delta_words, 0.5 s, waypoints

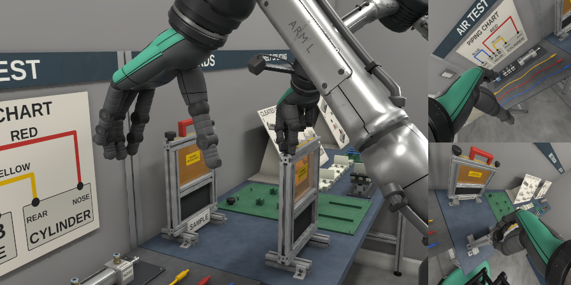R 148 189 810, 0 100 1, -11 -1 99, 17, tips 14 29 124, 25 62 126, 6 61 124, -10 40 59, -21 40 53. L -55 105 439, 0 100 0, 85 0 -52, 96, tips 15 12 123, 21 -106 124, 4 -106 125, -13 -107 122, -28 -104 102. Base. Camera 465, 0 21 98, 100 2 0

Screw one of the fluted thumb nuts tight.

R up 1 cw 11 close 15t506523492i497485495m500493498r500501498l500502498 L right 0 tipaway 0 B500500500
